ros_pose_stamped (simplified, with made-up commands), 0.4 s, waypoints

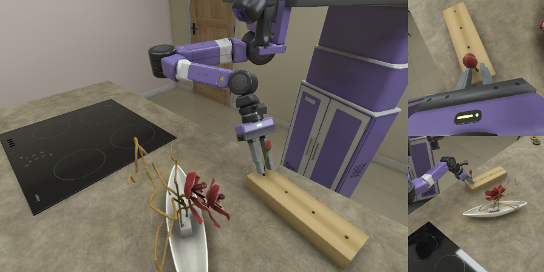R 490 403 74, -6 57 -82, 99 11 0, 25. Camera 820 792 510, -27 -78 -56, -94 33 -1
pose: {position: {x: 0.4903, y: 0.4031, z: 0.0738}, orientation: {x: -0.637, y: -0.710, z: -0.199, w: 0.224}}
gripper: {position: 0.0248}

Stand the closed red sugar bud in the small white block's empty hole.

pose: {position: {x: 0.4893, y: 0.4046, z: 0.0715}, orientation: {x: -0.636, y: -0.713, z: -0.199, w: 0.220}}
gripper: {position: 0.0000}
